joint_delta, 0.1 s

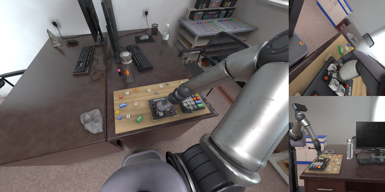R joints 152 29 -11 128 27 -34 -136, 335 -168 50, 0 0 -100, 1 100 0, 7, tips 14 26 105, 13 54 105, 6 38 54, -9 36 48. Torso joints 671. Base. Camera 120 -18 573, 56 -13 -82, -22 -97 0

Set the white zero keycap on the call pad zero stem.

R502503499504503506501493t500503500i500497500m500500500r500500500 B500500500
